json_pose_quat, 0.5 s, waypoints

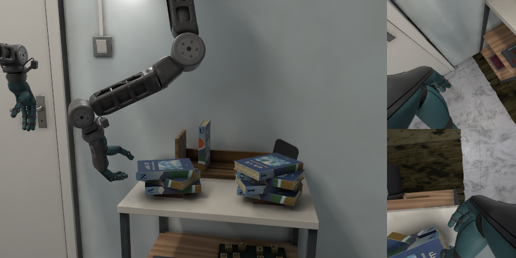R -30 -102 131, 42 -79 -45, -22 39 -89, 43, tips 15 18 124, 21 76 125, 4 76 125, -12 77 122. L 171 241 246, -55 11 -83, -80 23 56, 96, tips 15 12 123, 21 -106 124, 4 -106 125, -13 -107 122. Base. Camera -1154 -115 507, 96 -17 -23, -18 -98 0
{"right": {"position": [-0.030, -0.102, 0.131], "rotation": [0.126, -0.212, 0.825, -0.508], "gripper": 0.043, "thumb": [0.015, 0.018, 0.124], "index": [0.021, 0.076, 0.125], "middle": [0.004, 0.076, 0.125], "ring": [-0.012, 0.077, 0.122]}, "left": {"position": [0.171, 0.241, 0.246], "rotation": [0.192, 0.581, -0.760, -0.219], "gripper": 0.096, "thumb": [0.015, 0.012, 0.123], "index": [0.021, -0.106, 0.124], "middle": [0.004, -0.106, 0.125], "ring": [-0.013, -0.107, 0.122]}, "base": [0.000, 0.000, 0.000]}

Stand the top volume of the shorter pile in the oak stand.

{"right": {"position": [-0.009, -0.126, 0.096], "rotation": [0.129, -0.192, 0.805, -0.546]}, "left": {"position": [0.171, 0.242, 0.246], "rotation": [0.188, 0.585, -0.760, -0.213]}}
